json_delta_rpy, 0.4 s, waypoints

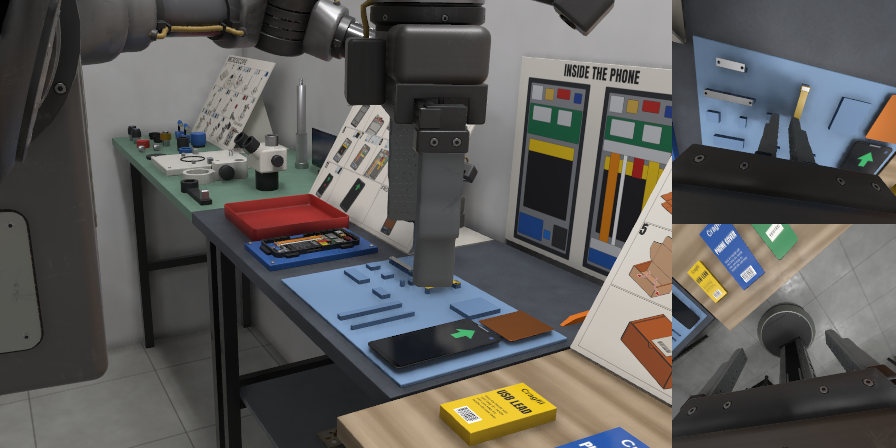R 319 -161 1061, 0 0 -100, -31 -95 0, 110. L 595 326 824, 0 0 -100, 12 -99 0, 15. Base. Camera 135 -508 1188, 34 89 -30, 94 -35 1

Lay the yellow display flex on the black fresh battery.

{"right": {"position": {"x": -0.2, "y": 0.5, "z": -0.2}}, "left": {"position": {"x": 6.5, "y": -18.4, "z": -10.8}, "rotation": {"roll": -0.1, "pitch": -0.1, "yaw": 0.0}}}
